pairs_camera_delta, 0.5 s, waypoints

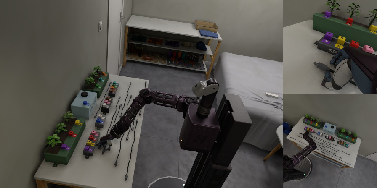R -239 356 1335, -17 98 14, -98 -18 5, 13, tips 14 21 90, 14 58 92, 5 37 63, -8 33 55, -18 33 50. Base. Camera 1075, 12 -82 -57

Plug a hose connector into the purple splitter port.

position x=+0 y=+6 z=+4 rotation rx=+0.0 ry=+0.0 rz=+0.1 grip=-6 thumb thumb_x=+1 thumb_y=+4 thumb_z=+0 index index_x=+1 index_y=-4 index_z=+0 middle middle_x=+0 middle_y=+0 middle_z=+0 ring ring_x=+0 ring_y=+0 ring_z=+0 little little_x=+0 little_y=+1 little_z=+0 | base forward=+0 left=+0 turn_left=+0.0
